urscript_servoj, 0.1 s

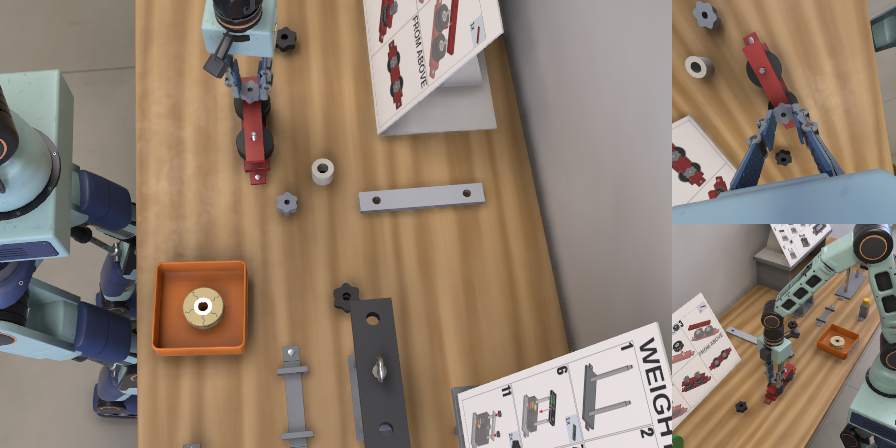R joints -19 16 3 126 -1 38 124, 375 142 73, 0 1 -100, -98 19 0, 29. Torso joints 375. Base. Camera 426 -569 1183, 5 39 -92, 100 -10 1
servoj([-0.3334, 0.2721, 0.0595, 2.2049, -0.0162, 0.6629, 2.1622])
rq_move(202)
set_torso([0.375])
set_base([0.000, 0.000, 0.0000])

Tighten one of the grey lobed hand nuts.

servoj([-0.3349, 0.2735, 0.0597, 2.2054, -0.0235, 0.6611, 2.1585])
rq_move(220)
set_base([0.000, 0.000, 0.0001])
